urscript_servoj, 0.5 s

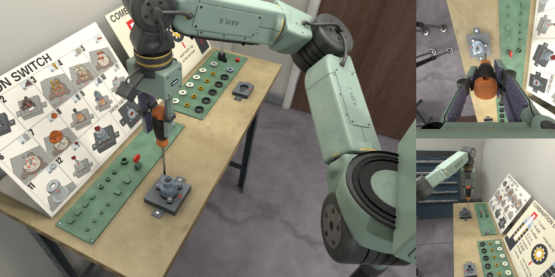R joints 66 109 -65 108 -63 106 -33, 636 -51 1030, 0 1 -100, 99 -11 0, 30. Torso joints 610. Base. Camera 359 332 1457, 28 -65 -71, -90 -43 4
servoj([1.1490, 1.8956, -1.1315, 1.8817, -1.1073, 1.8535, -0.5838])
rq_move(190)
set_torso([0.610])
set_base([0.000, 0.000, 0.0000])

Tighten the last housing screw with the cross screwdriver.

servoj([1.2072, 1.8974, -1.1079, 1.9380, -1.0823, 1.8579, -1.6501])
rq_move(210)
set_base([0.000, 0.000, 0.0004])
